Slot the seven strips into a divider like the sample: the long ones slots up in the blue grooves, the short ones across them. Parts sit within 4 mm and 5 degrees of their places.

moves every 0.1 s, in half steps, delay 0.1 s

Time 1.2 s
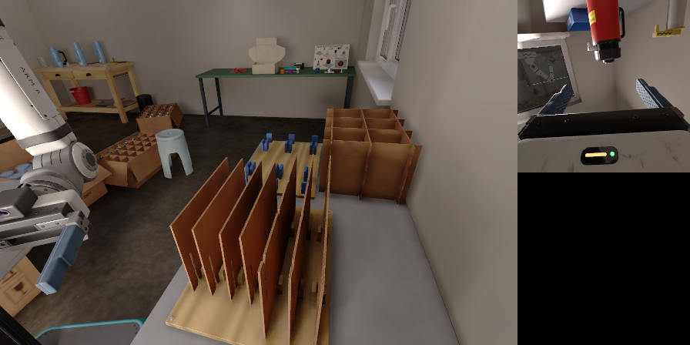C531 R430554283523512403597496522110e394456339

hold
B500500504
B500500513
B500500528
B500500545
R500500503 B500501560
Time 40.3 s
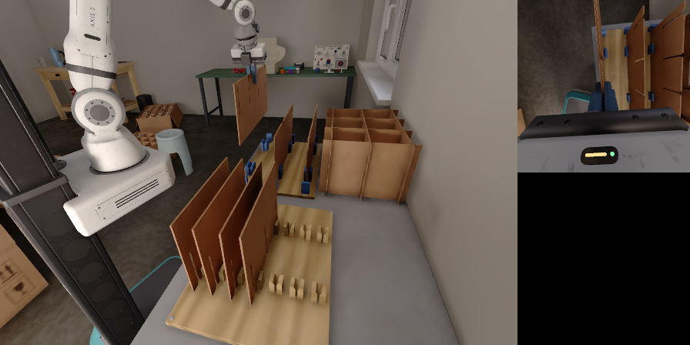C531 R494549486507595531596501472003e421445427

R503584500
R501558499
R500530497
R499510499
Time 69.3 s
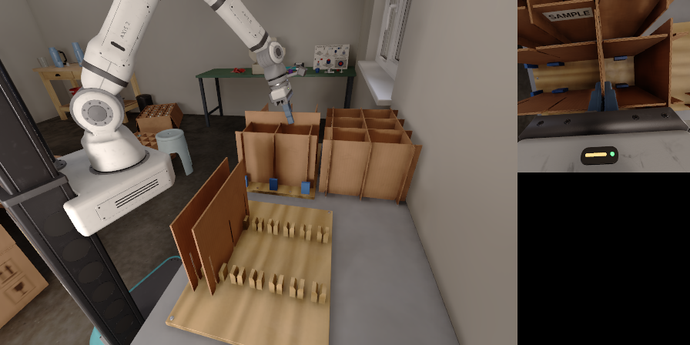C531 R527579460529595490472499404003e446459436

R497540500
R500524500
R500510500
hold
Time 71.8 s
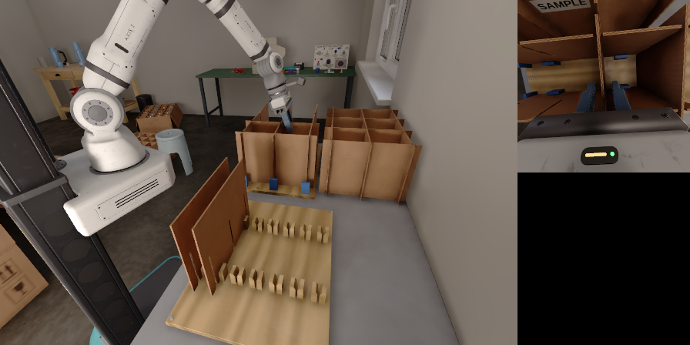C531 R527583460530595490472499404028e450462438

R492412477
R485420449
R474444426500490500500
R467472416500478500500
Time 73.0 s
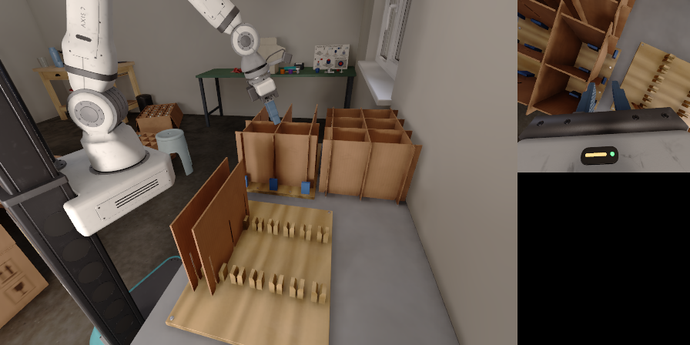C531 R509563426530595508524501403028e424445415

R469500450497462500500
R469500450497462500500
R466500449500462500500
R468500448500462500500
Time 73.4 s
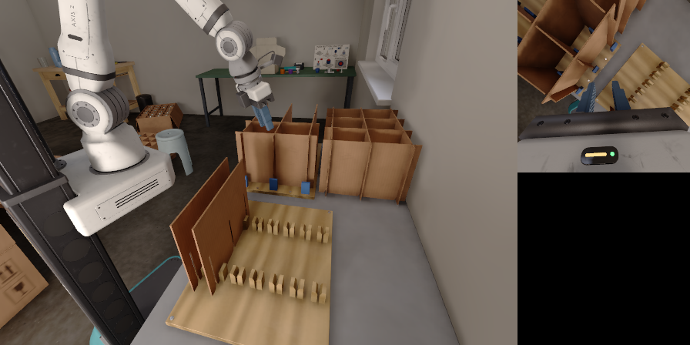C531 R502563415527595516550501413028e419443410

R468502448499462501500
R468502448499462501500
R468500448500462500500
R468500448500462500500
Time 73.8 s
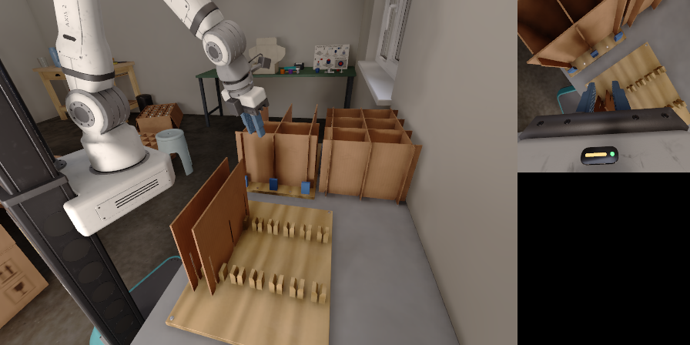C531 R495563404521595524572502431028e417443405

R468500448500464500500
R466500449499464501500
R465502442497462500500
R462504431500462500500
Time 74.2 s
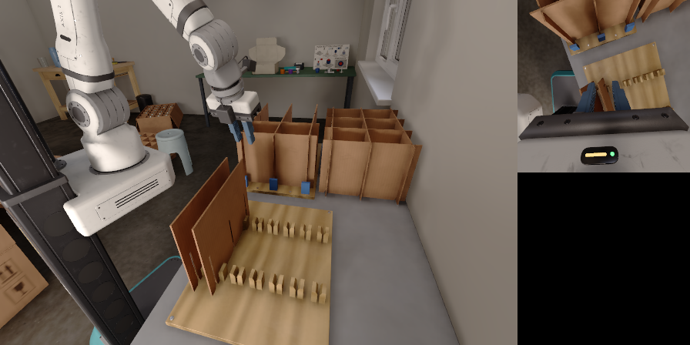C531 R488563392514595530589502454028e417443401

R464514421500470500500
R467524416499482501500
R475530433499492501500
R487530460
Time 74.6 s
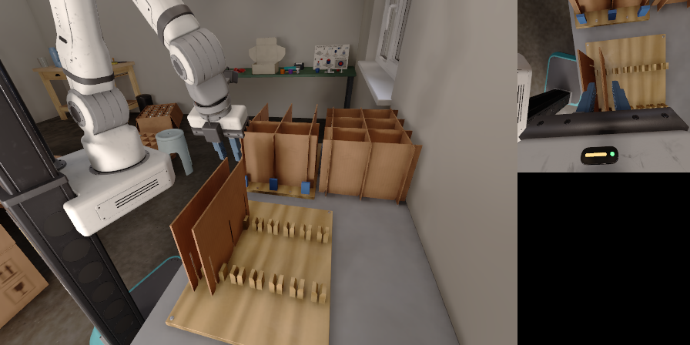C531 R480567375508594532596502472028e420445394

R496522484
hold
R500502500
hold
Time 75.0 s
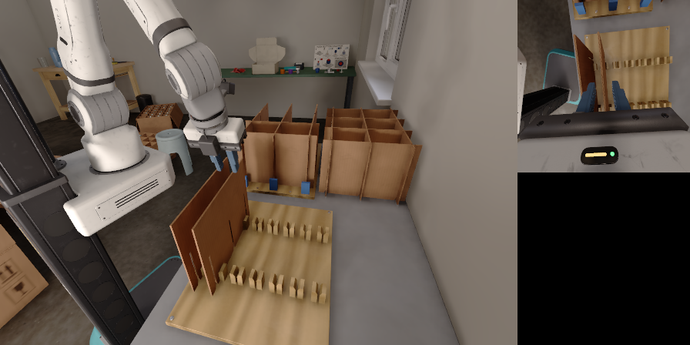C531 R479570372508594532596502472028e423447390

hold
R500504500
R501512501
R503528500
R503542500
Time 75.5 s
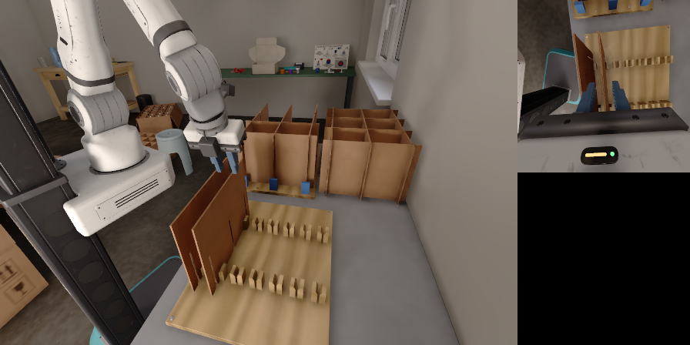C531 R479572372508594532596502472028e423447389

R501552499
R500552500
R500542500
R500528500
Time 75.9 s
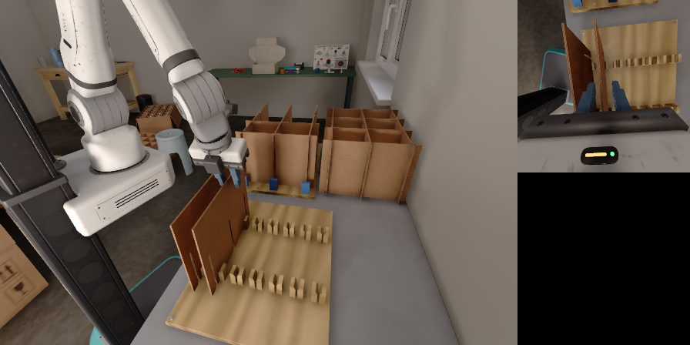C531 R479582372508594532596502472028e430451385

R500516500
hold
hold
R500498500500498500472
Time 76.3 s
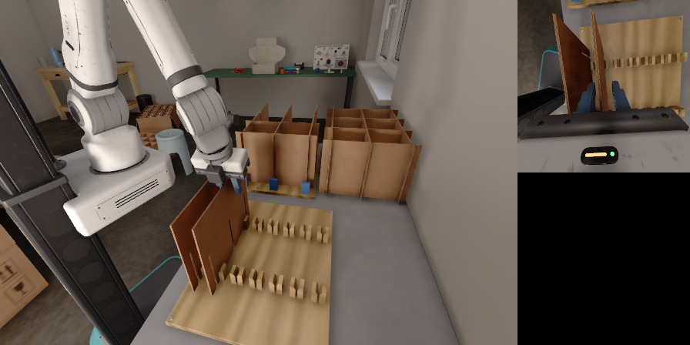C531 R479586372508594532596502472028e433453383

hold
hold
hold
hold
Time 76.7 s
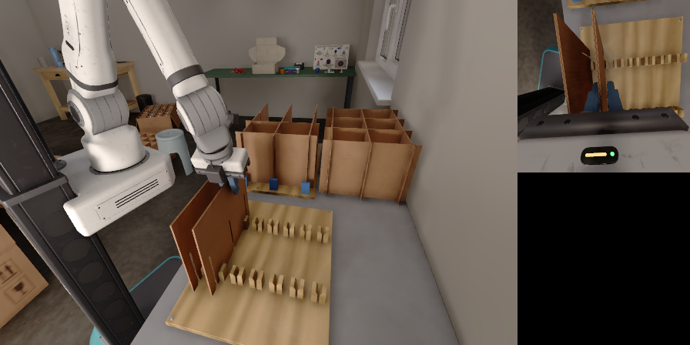C531 R479586372507594532596502473007e433453383

hold
hold
R499490501
R500476503
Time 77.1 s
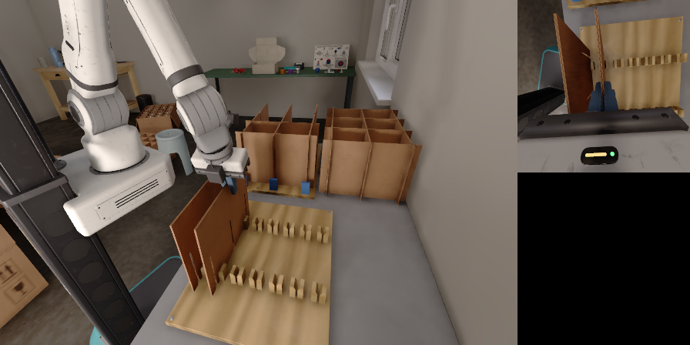C531 R479586372507594532596502473003e433453383

R500450503500502500500
R499424501
R499404501
R499394501
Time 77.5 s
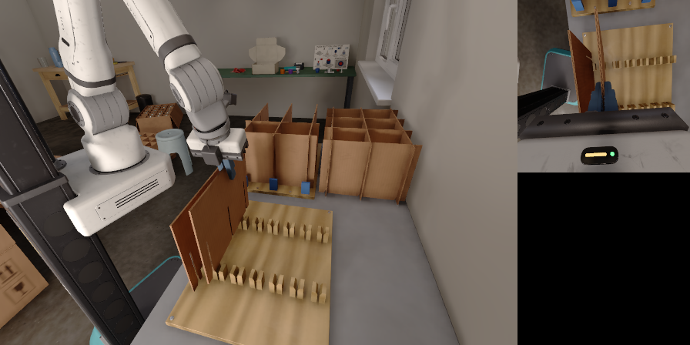C531 R479573372508594532596501472003e426448388

R501390501
R501390504
R504392513
R506394524
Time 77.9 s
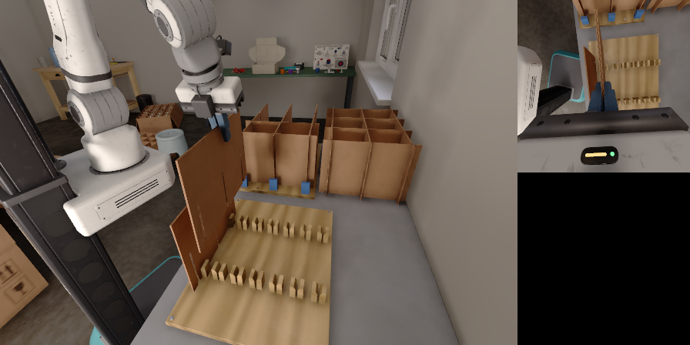C531 R480549373508594532596502472003e412443398

R512402541
R517412559
R525440576501504499500
R534472592501512499500
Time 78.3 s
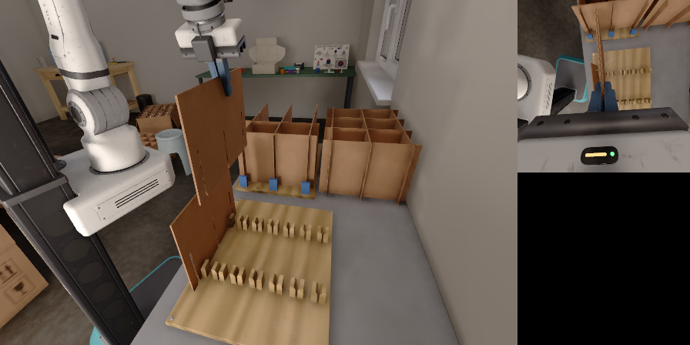C531 R483529383508595531596502471003e402440406

R540492597501522499500
R543498592501532499500
R541500582501536499500
R540502575501538499500
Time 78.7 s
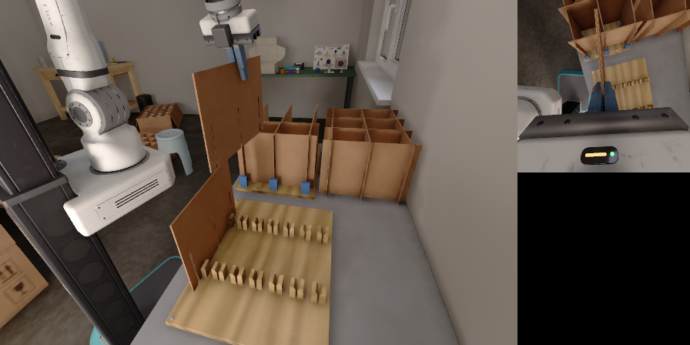C531 R491526403514595529589501454003e398440409

R542502571501538499500
R540500569500538500500
R540502569500538500500
R540502569501538499500
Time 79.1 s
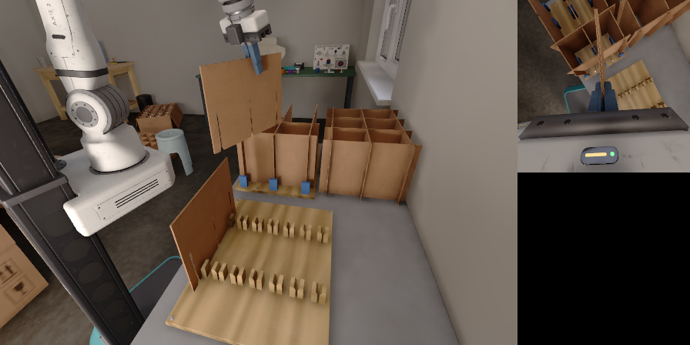C531 R500527419521595523572501431003e399440410

R539500570501538499500
R538500569501538499500
R538500569501538499500
R538500569501538501500
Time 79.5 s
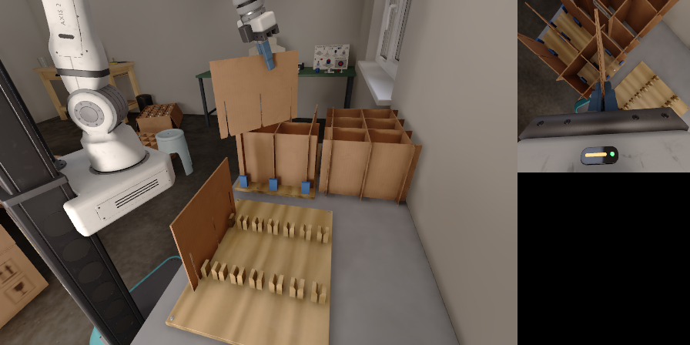C531 R509527434528595516549500413003e404441412

R538498569501538501500
R536500568501538499500
R536500568501538499500
R536498568500538500500
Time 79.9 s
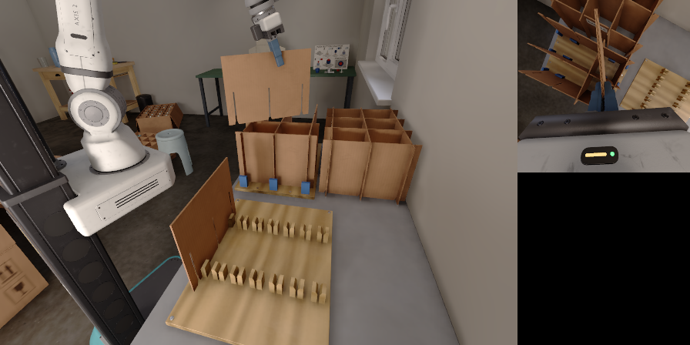C531 R517527449531595507523499403003e413442417

R538500569500538500500
R536500568501538499500
R536500573501538499500
R537502580500536500500
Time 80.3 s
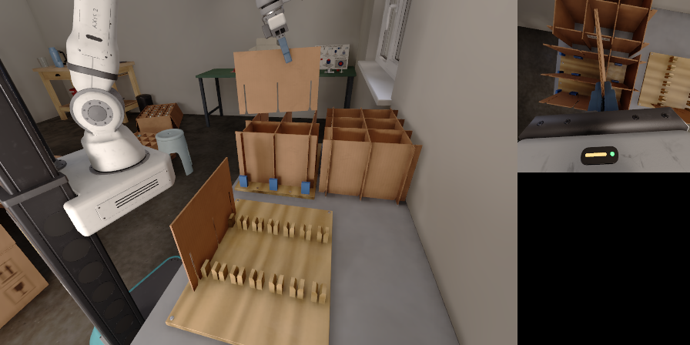C531 R525527464532595497494499400003e424446425

R538506587500530500500
R536508590500522500500
R526510574501512499500
R515512551503504500500
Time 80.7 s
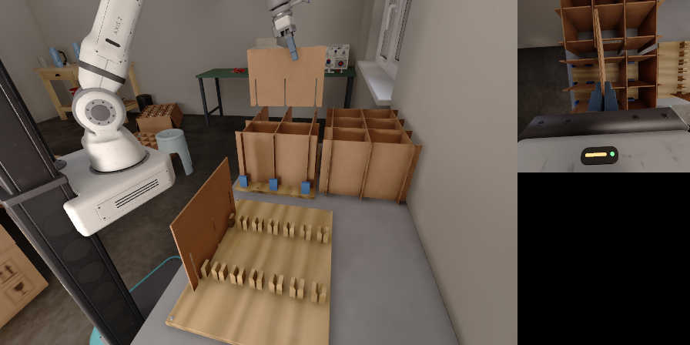C531 R533528483531595490473498404003e437454438

R506508524
R501504507500500500500
hold
hold
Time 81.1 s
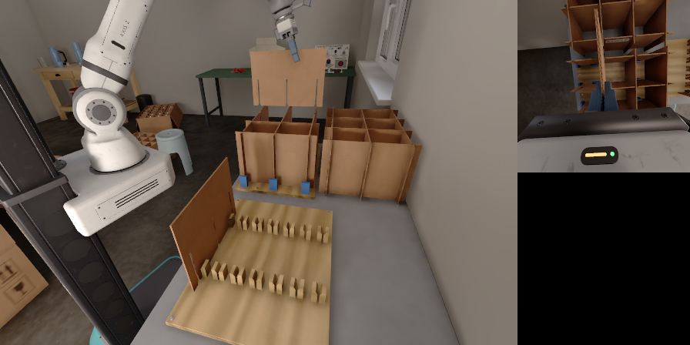C531 R535530488531595490472499404003e440458442

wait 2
R499510499
R499520499
R500528497
R500532497
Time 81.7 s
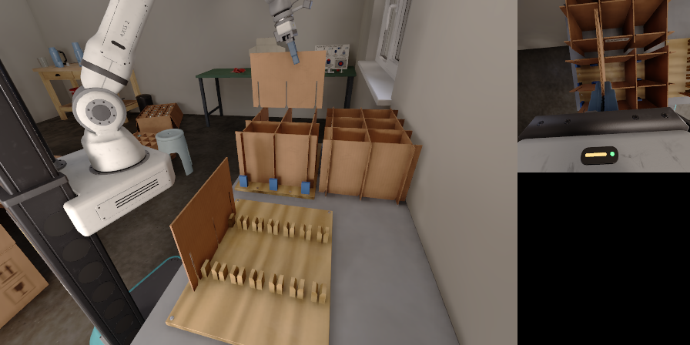C531 R535532487531595490472499404003e441458443

R499530499
R500528500
R500534500
R500544500
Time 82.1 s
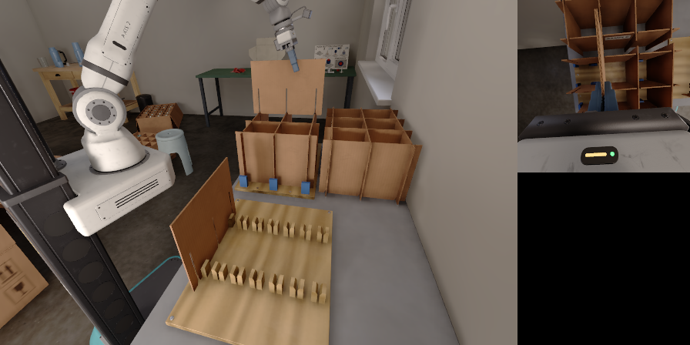C531 R535539487531595490473499404003e442459443

R500560500
R500572500
R500574500
R499566499
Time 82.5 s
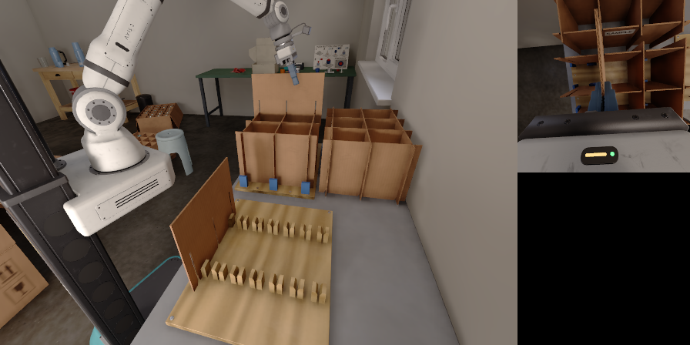C531 R535552487531595490473499404003e445461445

R497554500
R499542499
R500542500
R500550500
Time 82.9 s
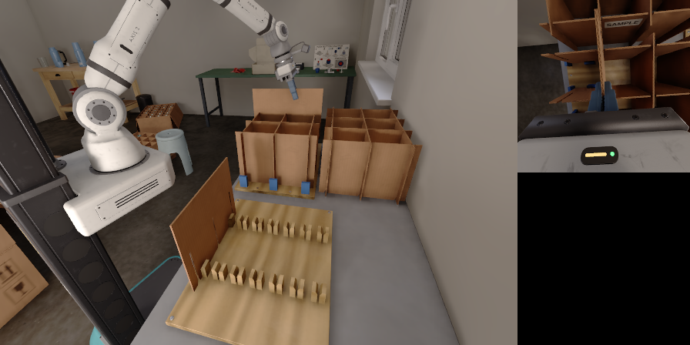C531 R534564487531595490473499404003e448465447

R500560500
R500566500
R500564500
R499558499
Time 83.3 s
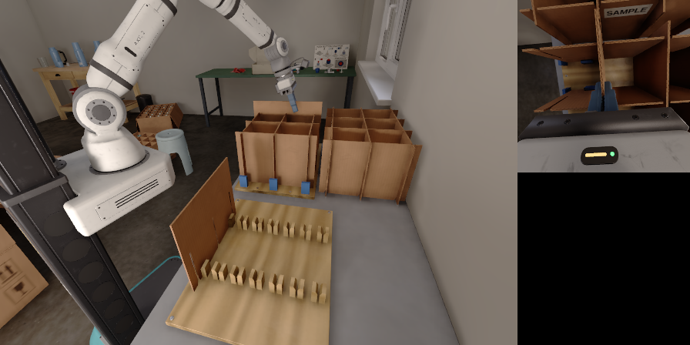C531 R535577487531595490473499404003e452469450

R499542499
R500524500
R500510500
hold
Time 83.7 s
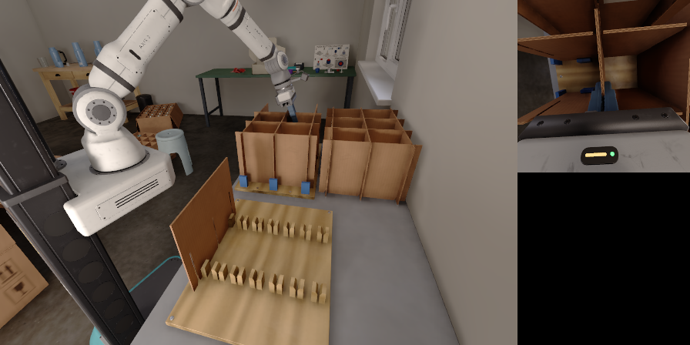C531 R534587487531595490473499404003e455473452

hold
R500500500
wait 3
R500500500500500500525
hold
hold
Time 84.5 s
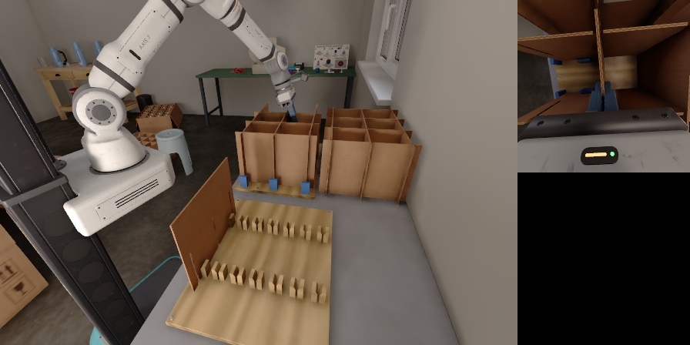C531 R534587487531595490473499404003e455473452

hold
hold
hold
R500494500
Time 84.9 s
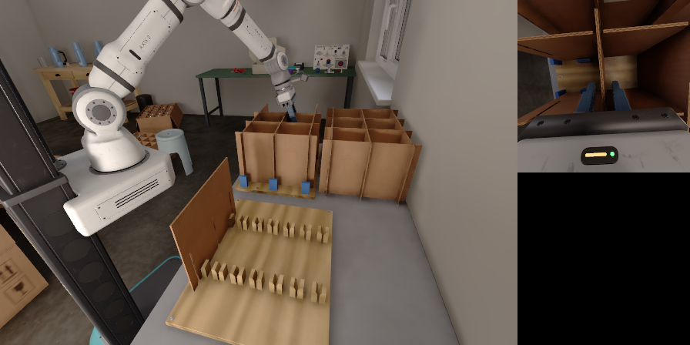C531 R534587487531595490473499404028e455473452

R499480499
R500460497
R499432496
R496414487
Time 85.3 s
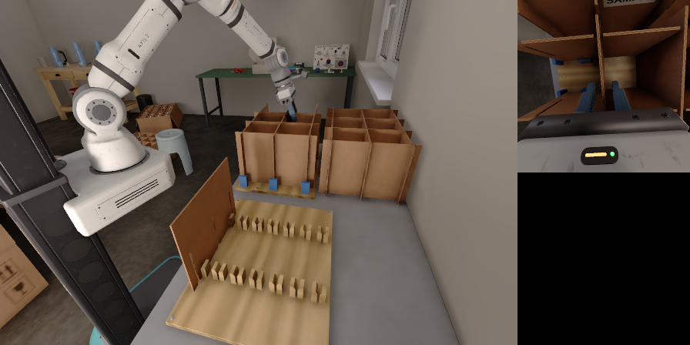C531 R534582487531595490473499404028e454471451

R487416460
R479434434500496500500
R471460417500490500500
R463484411500482500500
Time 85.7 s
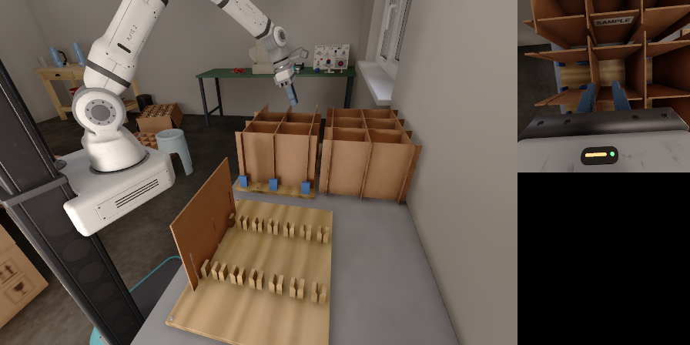C531 R532565479531595491474499404028e446461443

R457496414500474500500
R454498419500468500500
R454498428500464500500
R455500435497464500500
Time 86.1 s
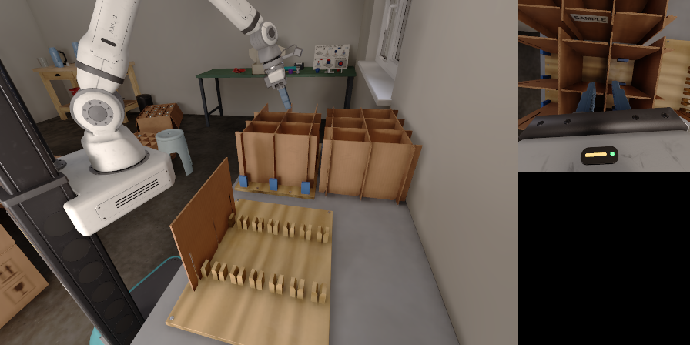C531 R523563460532595497492500400028e436452431

R457500436497464500500
R457500436500464500500
R458500435500464500500
R458500435500464500500
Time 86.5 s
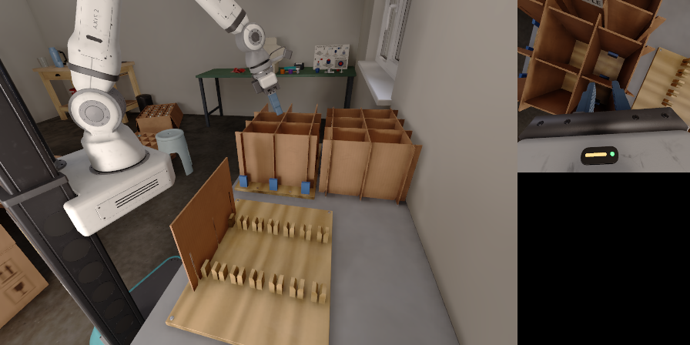C531 R513563446532594506520500402028e427446421

R457500436500464500500
R455500435499462501500
R455500435499462501500
R455500435500464500500
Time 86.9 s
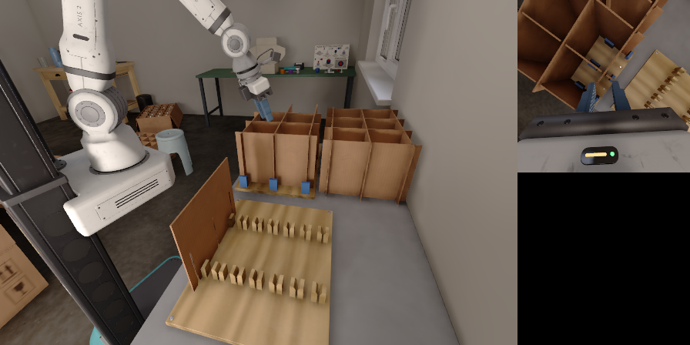C531 R503563432529594516546501411028e419443414

R455500435499464499500
R452500435497462500500
R454500436499462501500
R455500435500464500500
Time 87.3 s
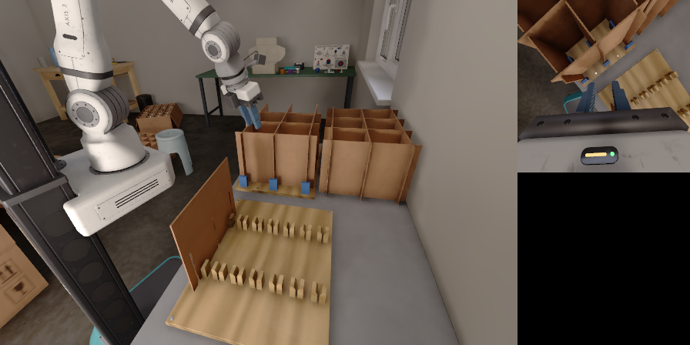C531 R493563418524594523568501427028e413442409

R454502434500464500500
R454502434499462501500
R453500432499462501500
R453502426499464501500
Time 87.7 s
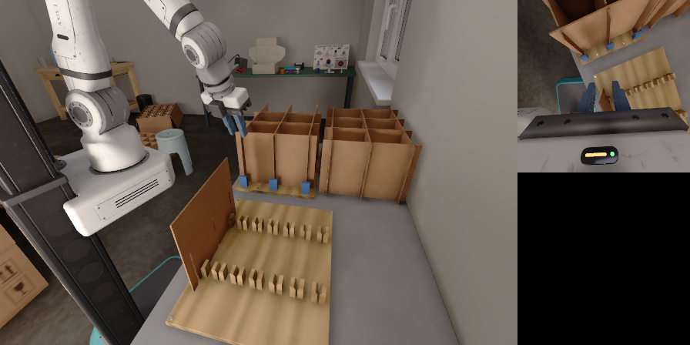C531 R483563404517594530586501448028e410442406

R453504415497468500500
R457510408499476501500
R464520410499484501500
R473528424
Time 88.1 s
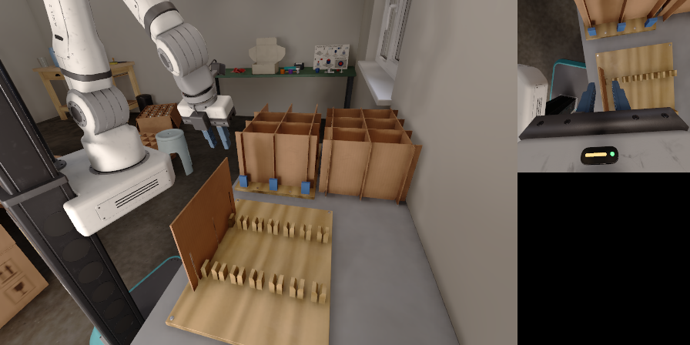C531 R472564386510594534595501469028e410442400

R484530451
R494526476
hold
hold
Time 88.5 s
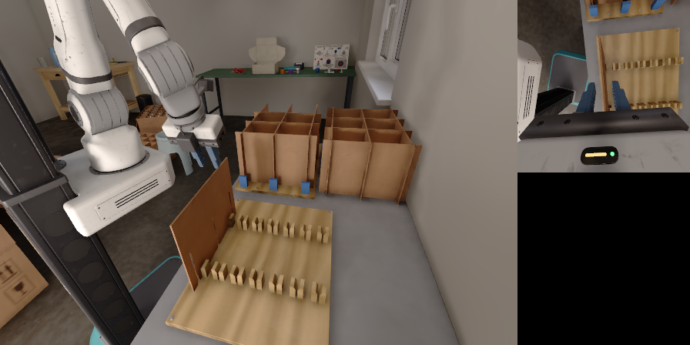C531 R468570375509594534596501472028e415444393

R500500500
hold
hold
R501508501
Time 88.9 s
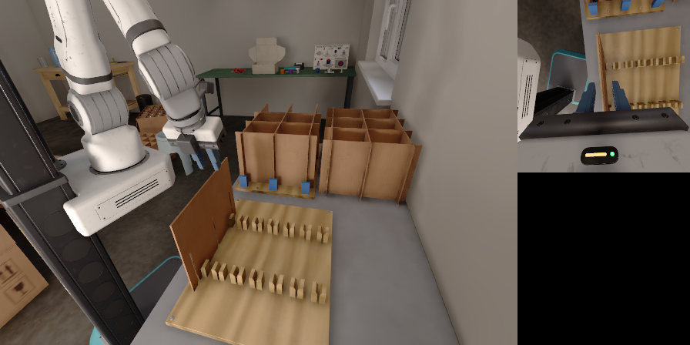C531 R468570375509594533596501472028e415444393

R503520503500498500500
R503536503
R501548501
R501552499
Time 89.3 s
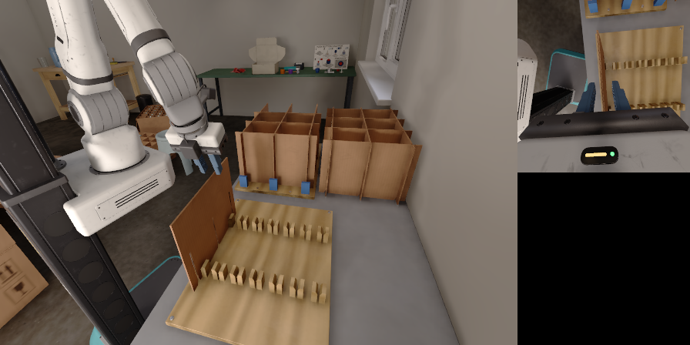C531 R469574375508594534596501473028e419445391

R501550499
R500538500
R499524501
R499510501
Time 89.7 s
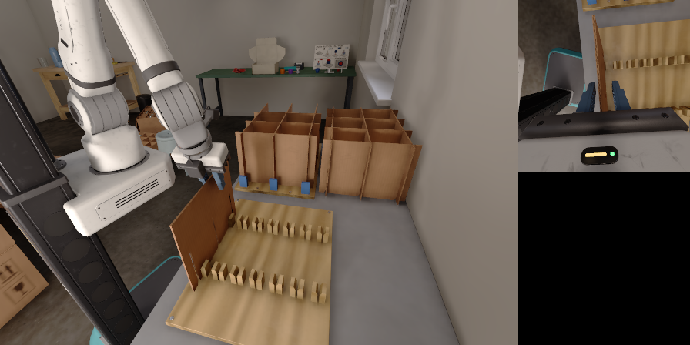C531 R469585375508594534596501473028e426449385

hold
R501500499
hold
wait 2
R499500501500500500472
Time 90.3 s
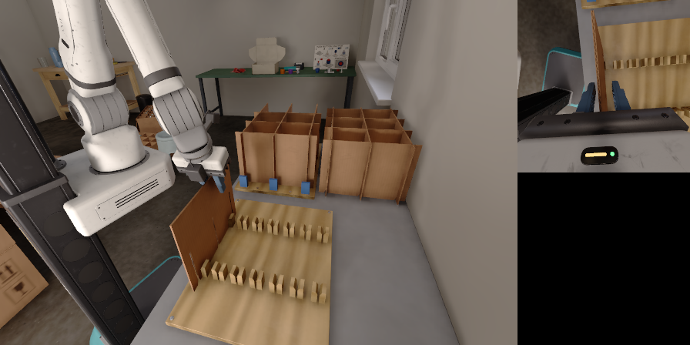C531 R469586375508594533596501473028e428450384

hold
hold
hold
hold
